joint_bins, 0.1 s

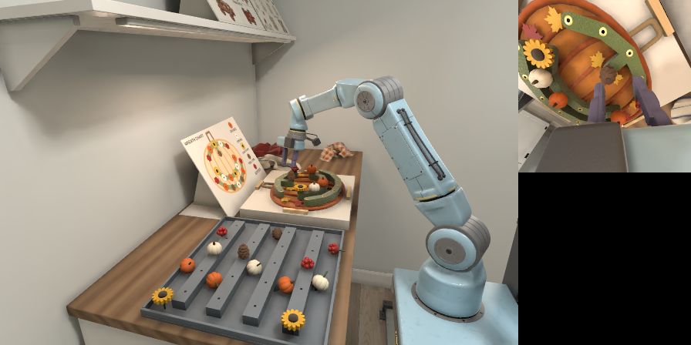R joints 28 31 -13 79 -6 87 -128, 536 -289 994, 12 18 -98, 85 -53 1, 37. Torso joints 408. Base. Camera 291 802 1363, 30 -89 -34, -95 -31 -4

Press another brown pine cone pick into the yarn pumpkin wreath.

118 121 128 138 129 123 131 132 128 128 128 128
